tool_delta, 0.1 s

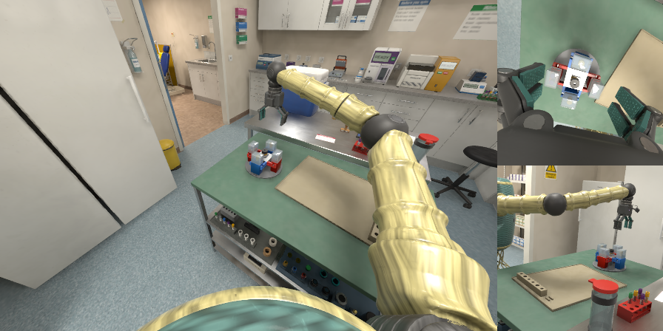R 125 381 824, 1 100 -1, 83 -1 -56, 112. Base. Head -12 40. Camera 650, 0 64 77, 100 0 0

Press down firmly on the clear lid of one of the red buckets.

R514481500501501501499 E501500
